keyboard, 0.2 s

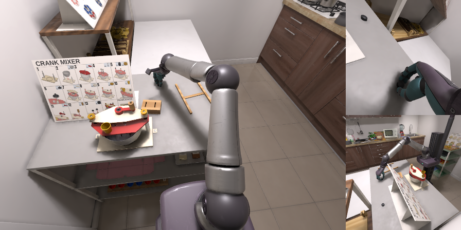R -86 618 743, 0 100 0, -48 0 88, 18, tips 15 30 125, 24 63 126, 6 63 125, -10 40 66, -22 39 60. Base. Camera 634, 0 78 62, 100 0 0

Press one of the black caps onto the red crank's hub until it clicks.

> x17 thumb 0 5 -2 index -1 -2 -1 middle 0 -1 -1 ring 0 0 -3 little 1 0 -3
